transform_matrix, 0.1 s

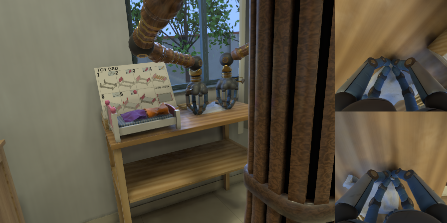R 694 -311 779, 0 0 -100, -60 80 0, 9, tips 0 -13 180, 14 0 180, 1 16 180, -14 -1 179. L 700 -108 778, 0 0 -100, 14 99 0, 11, tips 0 14 179, 15 0 179, 0 -17 179, -17 0 178. Base. Camera -445 514 1144, 90 -34 -26, -37 -92 -8
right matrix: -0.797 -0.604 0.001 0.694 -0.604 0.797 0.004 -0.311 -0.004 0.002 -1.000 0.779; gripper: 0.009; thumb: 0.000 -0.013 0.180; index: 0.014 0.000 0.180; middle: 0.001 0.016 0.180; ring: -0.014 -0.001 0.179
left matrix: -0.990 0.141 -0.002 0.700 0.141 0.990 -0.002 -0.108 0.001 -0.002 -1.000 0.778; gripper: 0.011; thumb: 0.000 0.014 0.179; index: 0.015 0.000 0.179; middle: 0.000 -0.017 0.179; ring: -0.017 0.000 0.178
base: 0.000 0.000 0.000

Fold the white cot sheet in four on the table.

right matrix: -0.797 -0.604 -0.001 0.693 -0.604 0.797 0.001 -0.312 0.000 0.001 -1.000 0.775; gripper: 0.000; thumb: 0.000 -0.007 0.179; index: 0.008 0.000 0.179; middle: 0.000 0.009 0.179; ring: -0.014 0.000 0.179
left matrix: -0.990 0.140 -0.003 0.699 0.140 0.990 -0.001 -0.108 0.003 -0.001 -1.000 0.773; gripper: 0.000; thumb: 0.000 0.009 0.179; index: 0.010 0.000 0.179; middle: 0.000 -0.012 0.179; ring: -0.013 0.000 0.178
